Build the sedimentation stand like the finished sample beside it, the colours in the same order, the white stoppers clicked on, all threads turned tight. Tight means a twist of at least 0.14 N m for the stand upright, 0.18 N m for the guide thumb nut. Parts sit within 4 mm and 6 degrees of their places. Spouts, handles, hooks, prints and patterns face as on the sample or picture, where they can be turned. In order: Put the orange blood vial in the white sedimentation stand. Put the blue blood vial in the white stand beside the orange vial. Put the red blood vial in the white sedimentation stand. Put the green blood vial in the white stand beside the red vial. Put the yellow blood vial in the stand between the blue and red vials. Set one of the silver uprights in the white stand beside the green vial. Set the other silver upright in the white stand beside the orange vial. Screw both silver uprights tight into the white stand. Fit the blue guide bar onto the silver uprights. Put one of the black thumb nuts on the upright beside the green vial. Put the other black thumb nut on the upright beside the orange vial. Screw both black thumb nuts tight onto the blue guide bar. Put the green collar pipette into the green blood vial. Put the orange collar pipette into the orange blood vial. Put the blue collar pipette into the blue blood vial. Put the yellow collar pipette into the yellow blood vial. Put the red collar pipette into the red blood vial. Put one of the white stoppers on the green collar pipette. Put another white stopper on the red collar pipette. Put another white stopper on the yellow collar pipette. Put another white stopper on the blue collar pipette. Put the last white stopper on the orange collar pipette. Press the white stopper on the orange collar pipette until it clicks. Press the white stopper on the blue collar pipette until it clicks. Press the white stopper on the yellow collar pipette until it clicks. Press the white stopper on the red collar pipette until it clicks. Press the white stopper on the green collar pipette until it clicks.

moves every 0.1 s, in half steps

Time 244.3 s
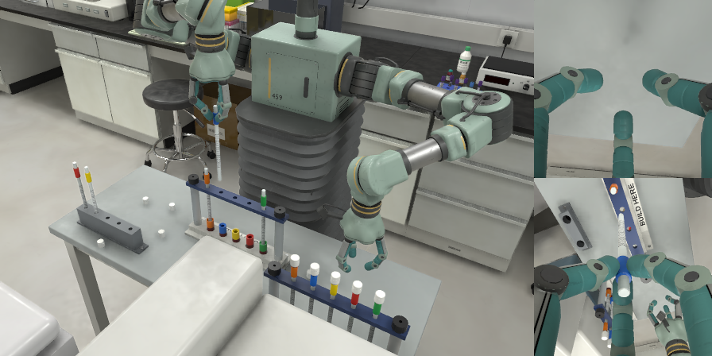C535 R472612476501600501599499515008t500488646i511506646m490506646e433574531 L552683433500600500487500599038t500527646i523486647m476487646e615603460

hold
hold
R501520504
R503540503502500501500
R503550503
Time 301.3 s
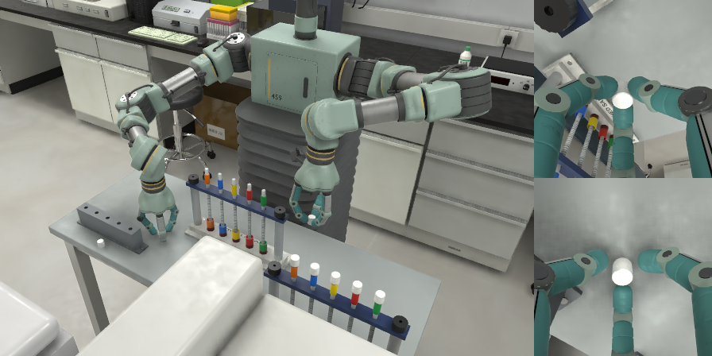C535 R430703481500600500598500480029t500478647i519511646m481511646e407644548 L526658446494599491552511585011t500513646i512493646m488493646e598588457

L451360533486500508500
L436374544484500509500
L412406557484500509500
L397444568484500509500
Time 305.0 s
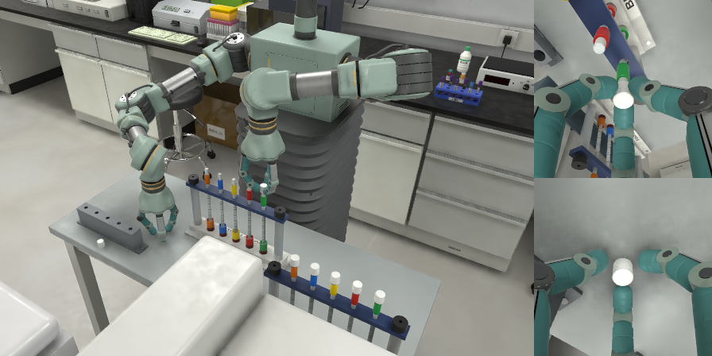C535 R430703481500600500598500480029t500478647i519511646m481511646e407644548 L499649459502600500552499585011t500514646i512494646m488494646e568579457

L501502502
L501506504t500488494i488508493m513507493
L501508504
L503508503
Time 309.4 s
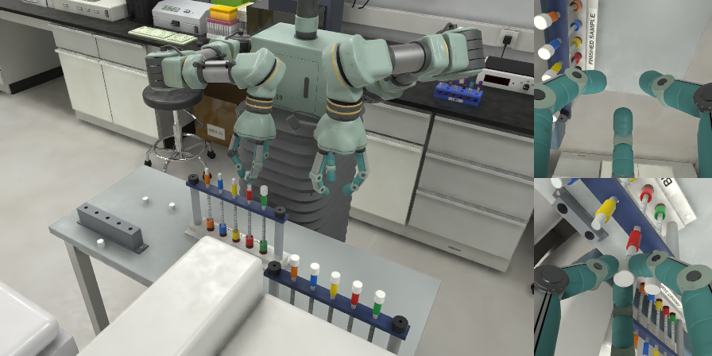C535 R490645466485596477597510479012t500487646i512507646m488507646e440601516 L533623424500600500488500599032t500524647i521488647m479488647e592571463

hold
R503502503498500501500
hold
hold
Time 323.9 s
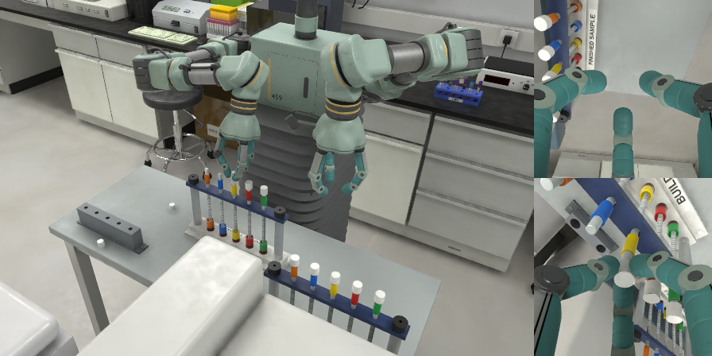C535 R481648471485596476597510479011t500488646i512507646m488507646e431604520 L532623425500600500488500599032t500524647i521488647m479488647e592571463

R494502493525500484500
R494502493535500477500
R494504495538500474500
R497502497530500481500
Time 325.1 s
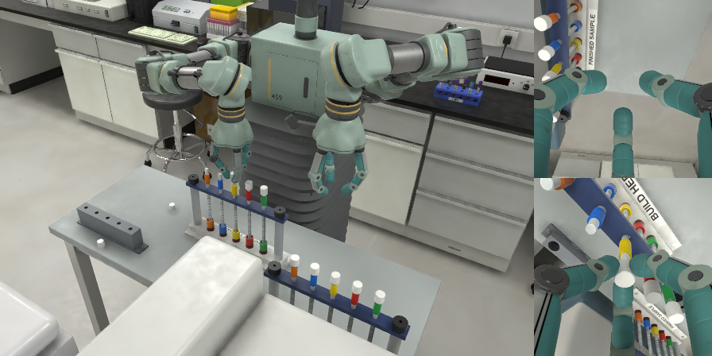C535 R481648470499600499598501480011t500488646i512507646m488507646e432605519 L532623425500600500488500599032t500524647i521488647m479488647e592571463

R503488510480498510500
R503492512473498514500
R504494513469500515500
R503496512468500518500
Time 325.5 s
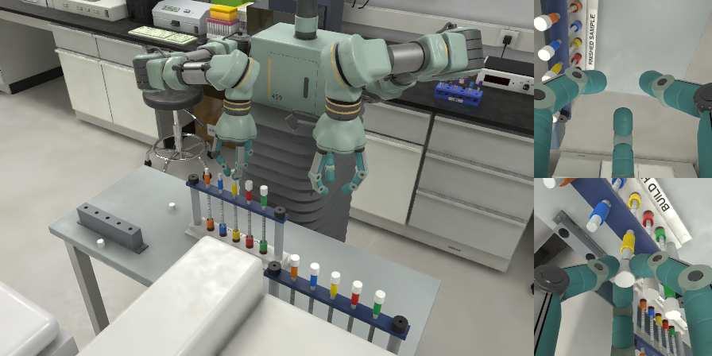C535 R481647471492599485598505480011t500488646i512507646m488507646e431604520 L532623425500600500488500599032t500524647i521488647m479488647e592571463

R503498512469500515500
R504498507479500513500
R502498506487500506500
hold
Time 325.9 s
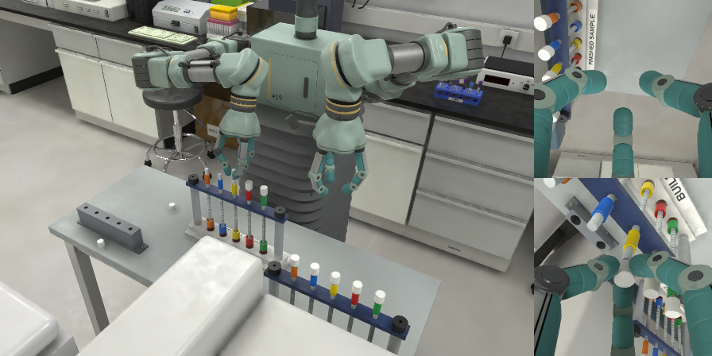C535 R482647471486595474597509479011t500488646i512507646m488507646e430603521 L532623425500600500488500599032t500524647i521488647m479488647e592571463

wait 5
R499498504
R497498505
hold
hold
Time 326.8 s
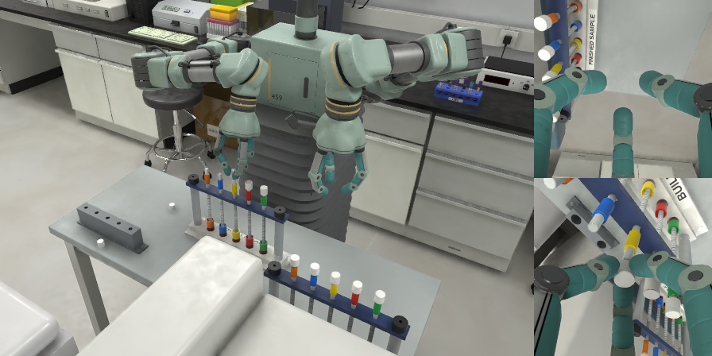C535 R481647472486595473597509479011t500488646i512507646m488507646e429603521 L532623425500600500488500599032t500524647i521488647m479488647e592571463

hold
hold
R499502504503500503500
R500506506506502505500
R500506506
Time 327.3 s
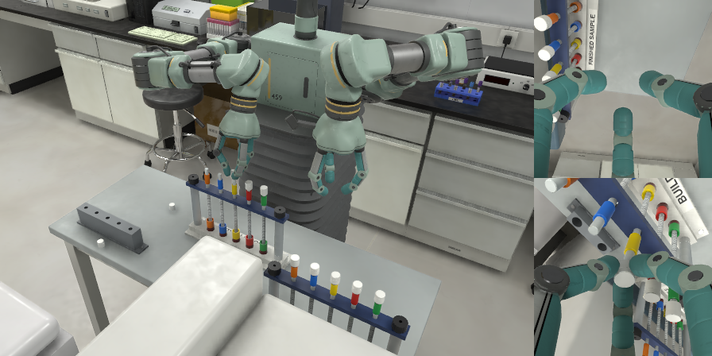C535 R481648472484596475597510479011t500488646i512507646m488507646e430603521 L532623425500600500488500599032t500524647i521488647m479488647e592571463

R499506504
R498502501
R495502497502500499500
R494500493512500492500
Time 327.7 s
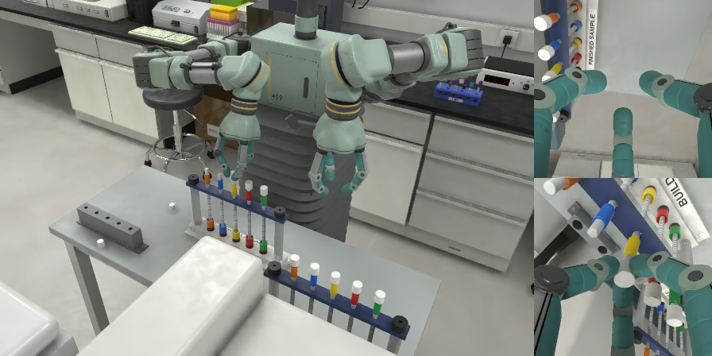C535 R481648472484596476597511479011t500488646i512507646m488507646e430603520 L532623425500600500488500599032t500524647i521488647m479488647e592571463

R494502493525500484500
R494502493535500477500
R494502495538500474500
R498500499529500479500
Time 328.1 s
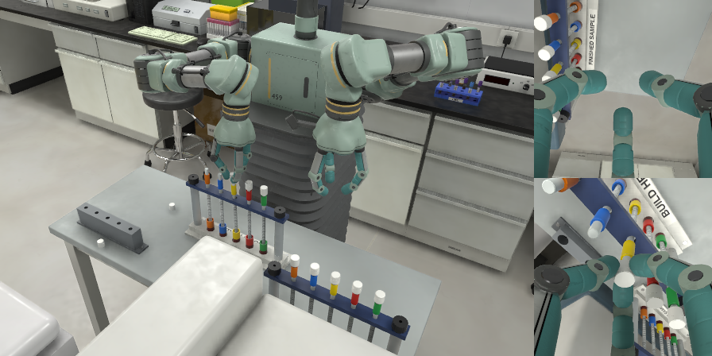C535 R480649471495600494598504480011t500488646i513507646m488507646e431604520 L532623425500600500488500599032t500524647i521488647m479488647e592571463

hold
hold
hold
hold
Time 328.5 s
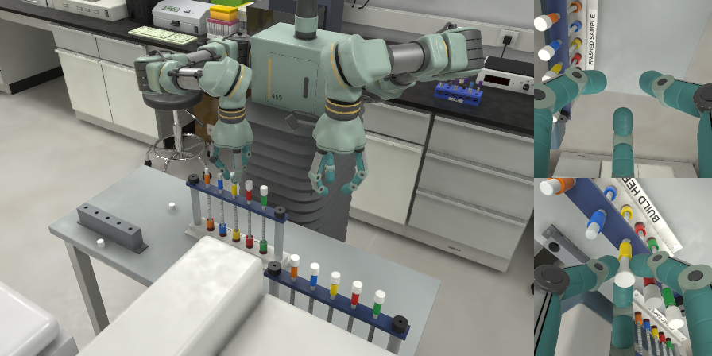C535 R481649471498600498598501480011t500488646i513507646m488507646e432605519 L532623425500600500488500599032t500524647i521488647m479488647e592571463

hold
R499504502
R499508504
R499510504
R499508504
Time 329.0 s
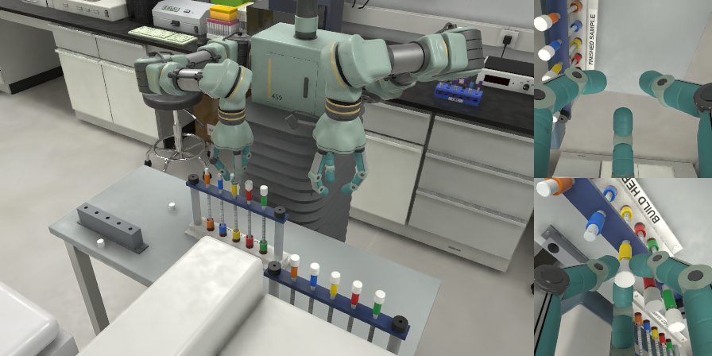C535 R481650471498600498598501480011t500488646i513507646m488507646e432606519 L532623425500600500488500599032t500524647i521488647m479488647e592571463

hold
hold
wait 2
Rt500505498i494496497m507496497
Rt500500501i499500500m501500500
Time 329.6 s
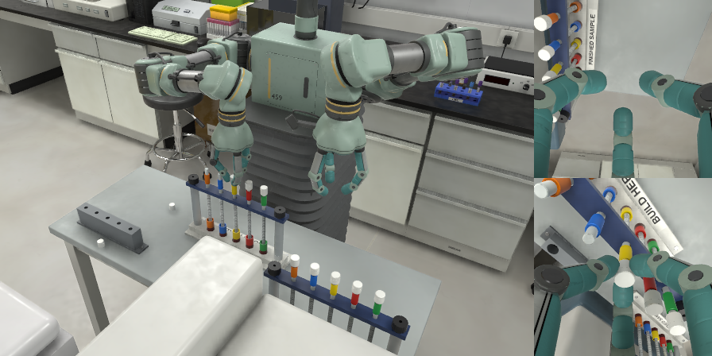C535 R481651471498600498598501480012t500488646i513507646m488507646e431606519 L532623425500600500488500599032t500524647i521488647m479488647e592571463

Rt500498500i501501500m499501500
Rt500497500i502501500m498501500
Rt500496499i503502500m497502500
Rt500492500i506503500m494503500
hold
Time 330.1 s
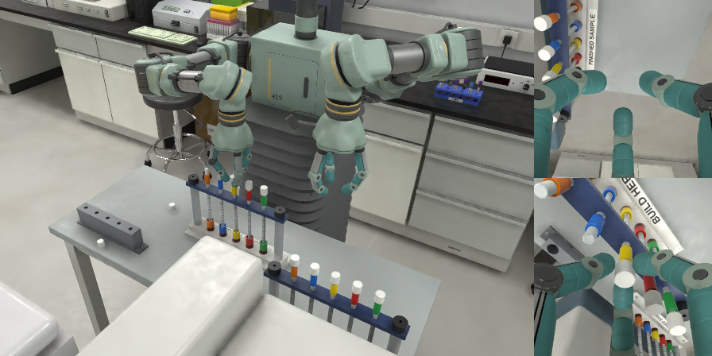C535 R481651471498600498598501480021t500483646i516509646m484509646e431606519 L532623425500600500488500599032t500524647i521488647m479488647e592571463

Ri503502500m497502500
hold
hold
R499488504
R499468504
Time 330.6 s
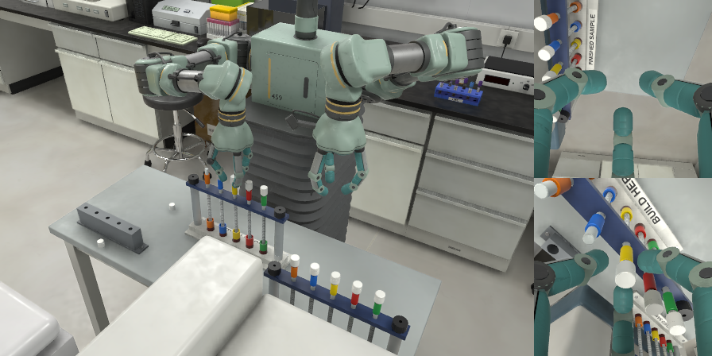C535 R481651471498600498598501480028t500478647i519511646m481511646e431606519 L532623425500600500488500599032t500524647i521488647m479488647e592571463

R483446507
R457426510e485454519
R425434520
R396458530
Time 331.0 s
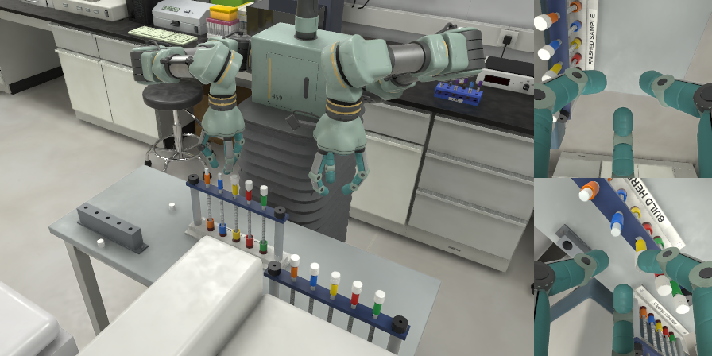C535 R474641472498600498598501480028t500478647i519511646m481511646e429600522 L532623425500600500488500599032t500524647i521488647m479488647e592571463

R379494544502500499500
R376522553
R383544563
R396560570
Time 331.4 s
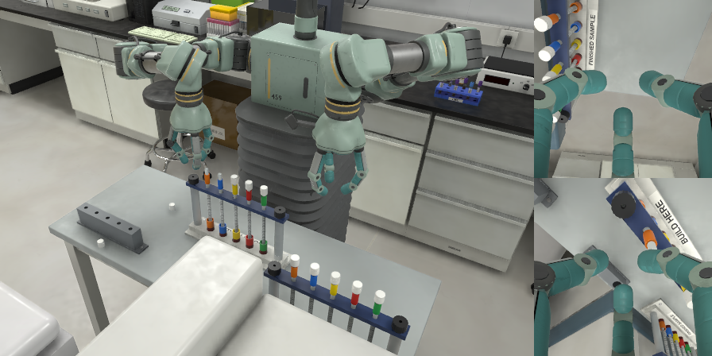C535 R455644480499600499598501480028t500478647i519511646m481511646e416601533 L532623425500600500488500599032t500524647i521488647m479488647e592571463

R406570578
R418580582
R427588584
R437594585502500499500
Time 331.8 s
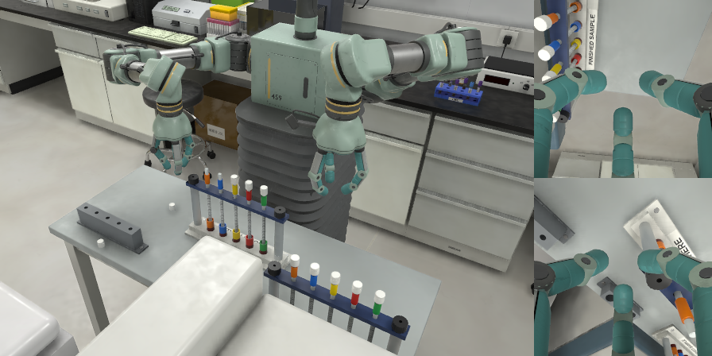C535 R442657492499600499598501480028t500478647i519511646m481511646e403610547 L532623425500600500488500599032t500524647i521488647m479488647e592571463

R445602583
R455606582
R464614575
R472618569499500498500
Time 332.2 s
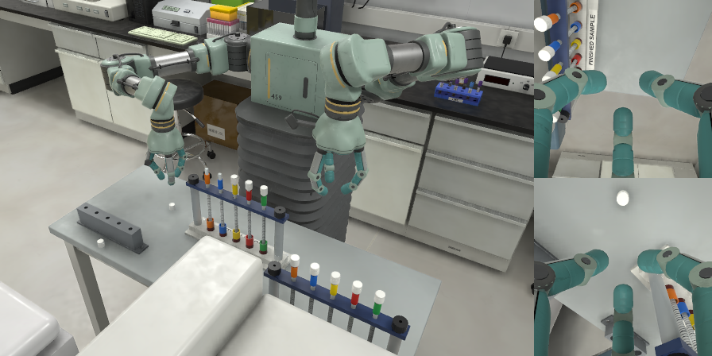C535 R434674504499600500598501480029t500478647i519511646m481511646e396621560 L532623425500600500488500599032t500524647i521488647m479488647e592571463

R479620556
R486614544
R492600529
R497578518
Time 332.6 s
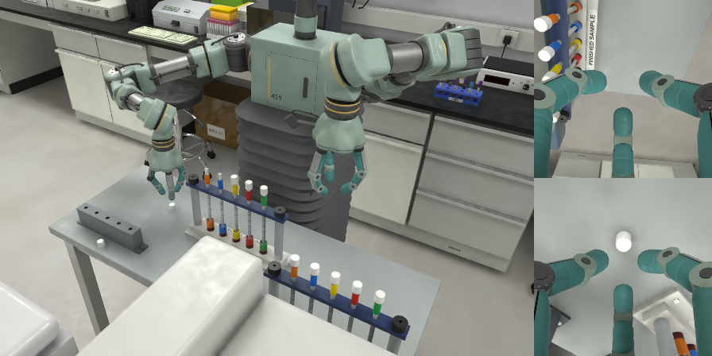C535 R432692510500600500598500480029t500478647i519511646m481511646e394633569 L532623425500600500488500599032t500524647i521488647m479488647e592571463

R499554511
hold
hold
hold
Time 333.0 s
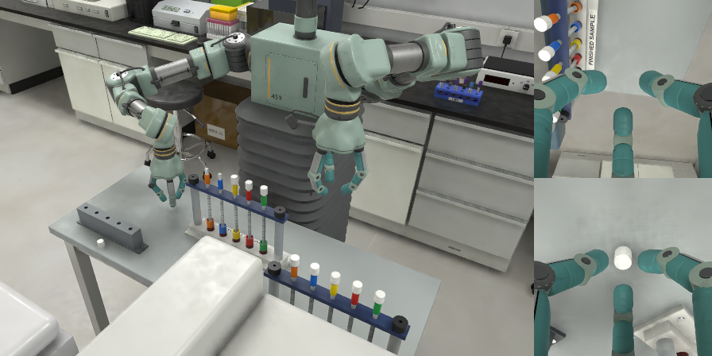C535 R432697511500600500598500480028t500478647i519511646m481511646e394637571 L532623425500600500488500599032t500524647i521488647m479488647e592571463

hold
hold
hold
hold
R502498499
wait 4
R501514502
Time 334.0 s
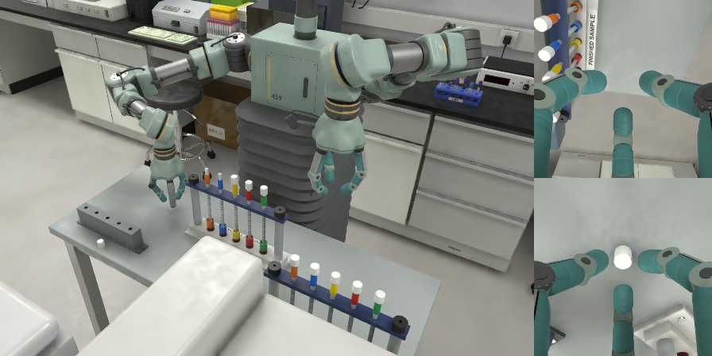C535 R432698511500600499598500480028t500478647i519511646m481511646e394637571 L532623425500600500488500599032t500524647i521488647m479488647e592571463

R501528502
R501534502
R501528502
R502516499500500500500
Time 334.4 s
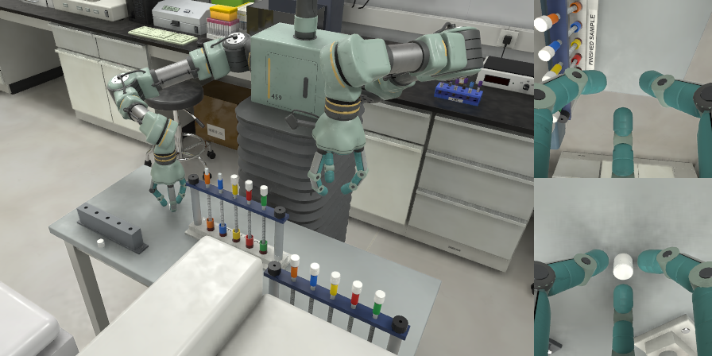C535 R432702511500600500598500480028t500478647i519511646m481511646e395640571 L532623425500600500488500599032t500524647i521488647m479488647e592571463

hold
R502502501
hold
hold
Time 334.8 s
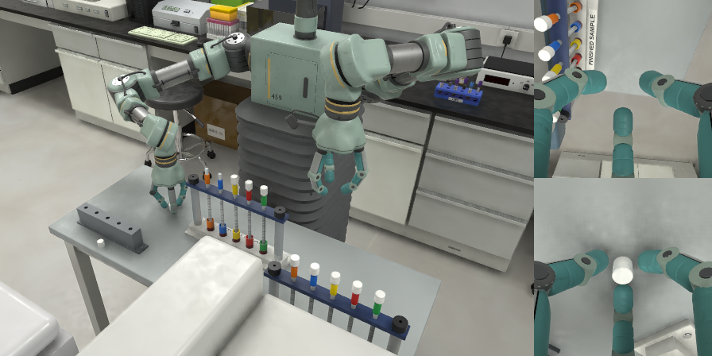C535 R432703511500600500598500480028t500478647i519511646m481511646e395640571 L532623425500600500488500599032t500524647i521488647m479488647e592571463

hold
Rt500505500i498498501m503498501
Ri497498501
Rt500505500i496498500m504498500
Rt500505500i495497500m505497500
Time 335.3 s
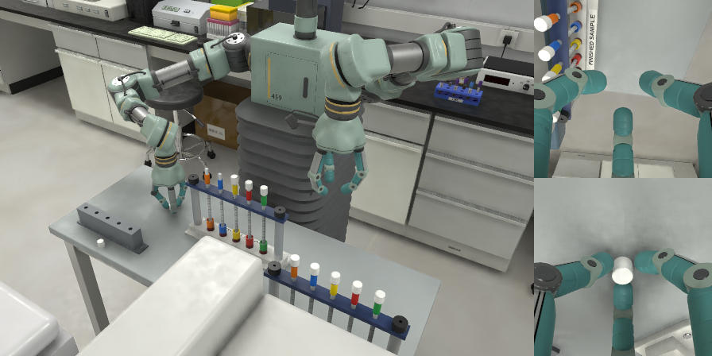C535 R432703511500600500598500480021t500483647i516510647m484509647e395640571 L532623425500600500488500599032t500524647i521488647m479488647e592571463

Rt500505500i495497500m505497500
Rt500505500i495497500m505497500
Ri497498500m503498500
Rt500504498i494497497m506496497
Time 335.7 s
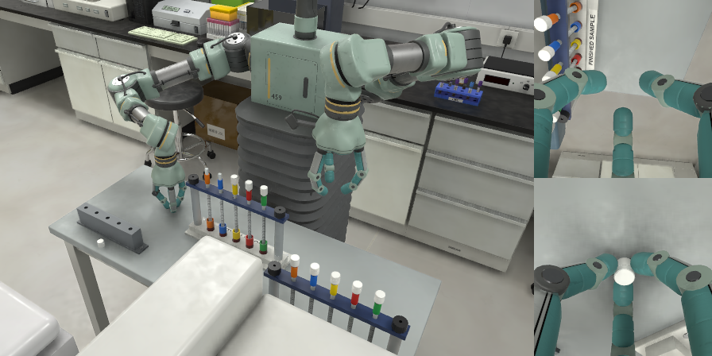C535 R432703511500600500598500480014t500486648i514508648m487508648e395640571 L532623425500600500488500599032t500524647i521488647m479488647e592571463

Rt500508495i489494493m511493493
Rt500511493i485491490m515491490
R501496502t500511494i487492492m514492491
R501490502m514493492
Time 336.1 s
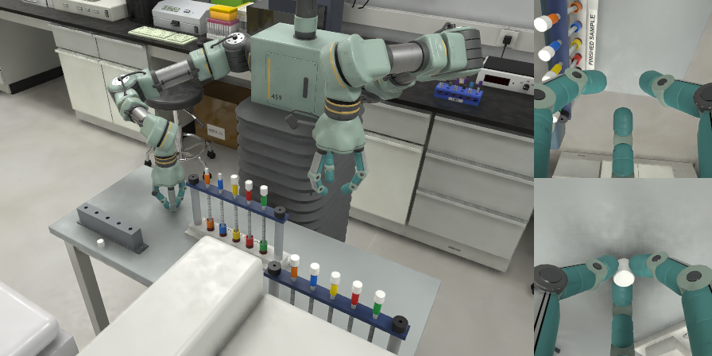C535 R432703511500600500598500480011t500487646i512507646m488506646e395640571 L532623425500600500488500599032t500524647i521488647m479488647e592571463

R501480502t500510495
R502460501
R507438502499500502500
R521408500495500504500
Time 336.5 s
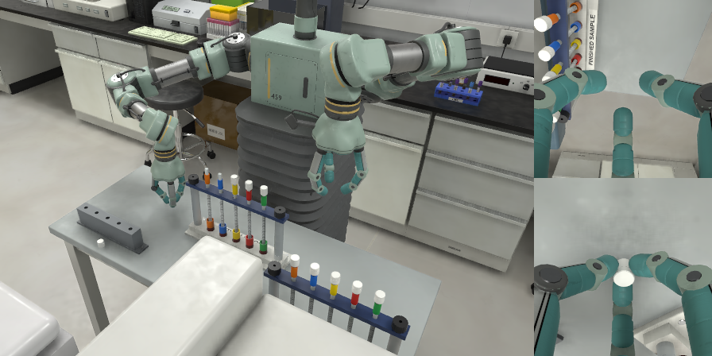C535 R432697511499600499598500480011t500487646i512507646m488506646e395638570 L532623425500600500488500599032t500524647i521488647m479488647e592571463

R535384500492500507500
R553372497490500507500
R567370493488500508500
R580374487488500508500
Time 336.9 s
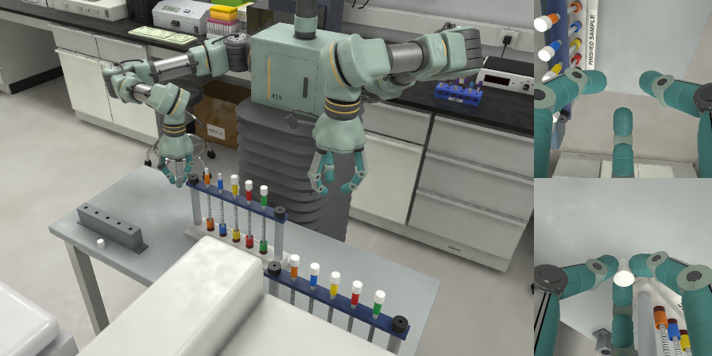C535 R439681510496600494598503480011t500487646i512507646m488506646e395628565 L532623425500600500488500599032t500524647i521488647m479488647e592571463

R586380479488500508500
R591386469490500507500
R593392460490500507500
R593398448490500507500
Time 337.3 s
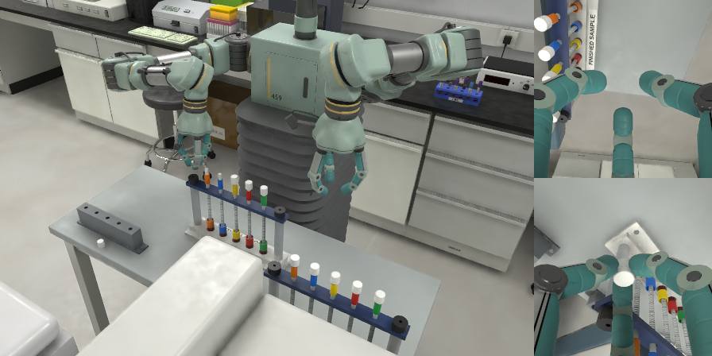C535 R454661504491599487598506480011t500487646i512507646m488506646e400617551 L532623425500600500488500599032t500524647i521488647m479488647e592571463

R591404434487500506500
R584414417487500506500
R576426405487500506500
R564444400488500508500
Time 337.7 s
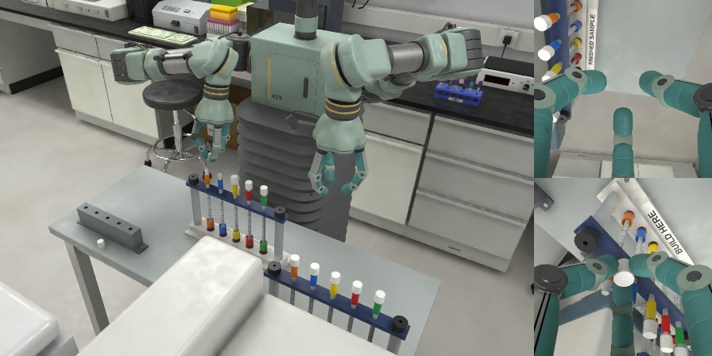C535 R467648491488597481597508479011t500487646i512507646m488506646e412606536 L532623425500600500488500599032t500524647i521488647m479488647e592571463

R551462404490500507500
R535486421
R519504444
R507512469
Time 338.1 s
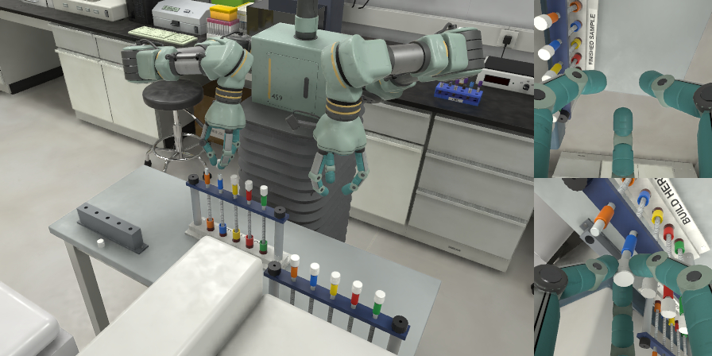C535 R473645478485596478597510479011t500487646i512507646m488506646e422601527 L532623425500600500488500599032t500524647i521488647m479488647e592571463

R502508487
hold
R501498502498498499500
hold
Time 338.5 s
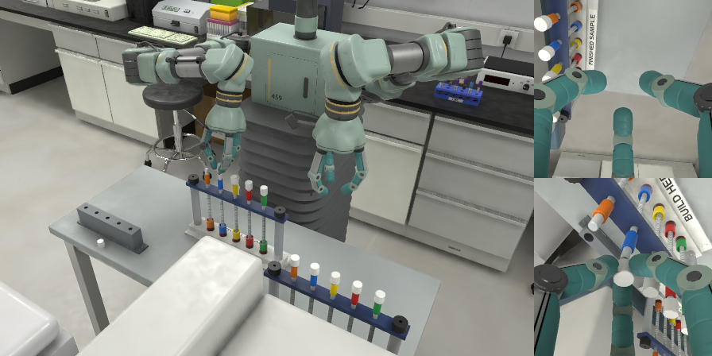C535 R473646477486596477597510479011t500487646i512507646m488506646e423602526 L532623425500600500488500599032t500524647i521488647m479488647e592571463

hold
R499504502496500499500
R499508502495500497500i488492493m514494492
R499510502
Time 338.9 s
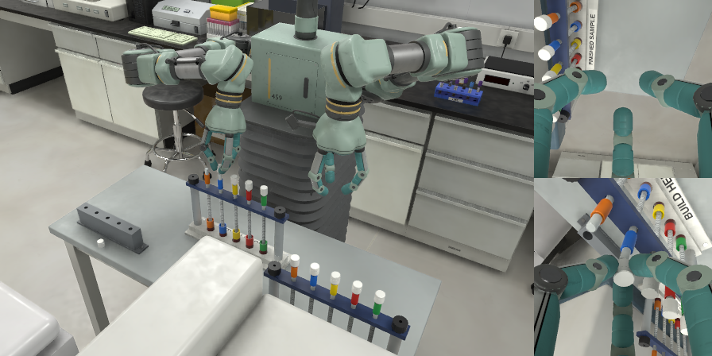C535 R473647477487596475597508479012t500487646i512507646m488507646e422603526 L532623425500600500488500599032t500524647i521488647m479488647e592571463

R497508503
R496504501
R495502497
R494502495512500492500
